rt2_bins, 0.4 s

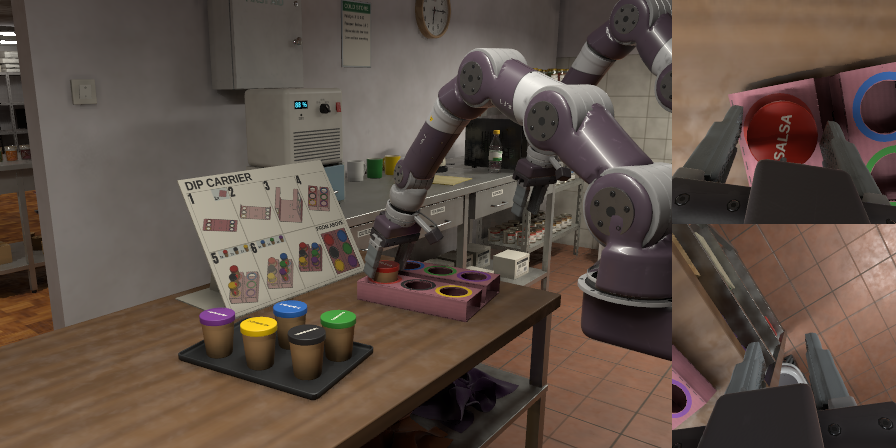R 478 -325 155, 29 -9 -95, -31 -95 0, 40. L 603 41 70, 37 -6 -93, -16 -99 -1, 74. Base. Camera -185 973 447, 69 -69 -23, -71 -71 -1

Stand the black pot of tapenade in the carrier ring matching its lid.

0 128 128 128 128 128 128 148 124 136 167 128 128 134 55 128 128 128
